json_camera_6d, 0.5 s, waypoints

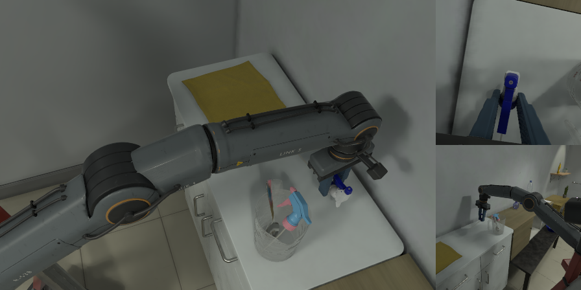R 272 100 920, 9 55 83, -90 41 -16, 29. Camera 869, 0 -62 -78
{"arm": {"position": [0.272, 0.100, 0.920], "rotation": [0.428, 0.733, -0.530, -0.899, 0.406, -0.165], "gripper": 0.029}}

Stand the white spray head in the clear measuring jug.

{"arm": {"position": [0.237, 0.046, 0.800], "rotation": [0.597, 0.281, -0.751, -0.674, 0.683, -0.280], "gripper": 0.001}}
